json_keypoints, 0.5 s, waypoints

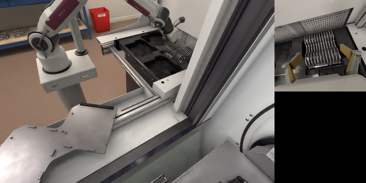R 290 723 101, 0 66 -75, 100 0 0, 144. Camera 865 50 556, -57 37 -73, 51 86 3
{"arm": {"points": [290.9, 643.2, 191.0, 208.4, 722.7, 101.5, 372.2, 723.2, 100.9]}}

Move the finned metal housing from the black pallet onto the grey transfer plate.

{"arm": {"points": [291.6, 680.9, 150.3, 209.2, 760.7, 61.0, 373.2, 761.0, 60.6]}}
